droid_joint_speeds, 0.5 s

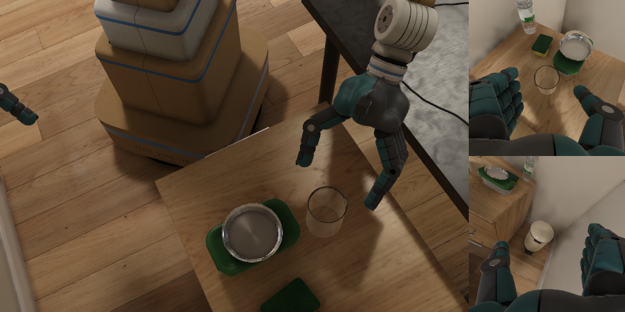R joints 19 -3 104 34 -75 23, 613 -19 236, 56 62 -55, 83 -38 41, 156, tips 0 -96 181, 43 93 184, 14 93 184, -14 93 184, -43 93 184. L joints -21 69 91 95 -27 56, 450 599 133, 68 -13 -72, -19 -98 0, 113, tips 0 71 180, 43 -67 184, 14 -67 184, -14 -67 184, -43 -67 184. Torso joints 435. Camera 831 602 934, -39 -22 -89, -33 94 -9

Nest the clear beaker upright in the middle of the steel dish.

[0.00, 0.00, 0.00, 0.00, 0.00, 0.00, 0.00, 0.000, 0.000, 0.000, 0.000, 0.000, 0.000, 0.000, 0.000, 0.000, 0.000, 0.000, 0.000, 0.000, 0.000, 0.000, 0.24, -0.26, -0.19, -0.21, -0.17, -0.06, 0.39, 0.000, -0.018, 0.000, 0.000, 0.018, 0.000, 0.000, 0.018, 0.000, 0.000, 0.018, 0.000, 0.000, 0.018, 0.000, 0.000]
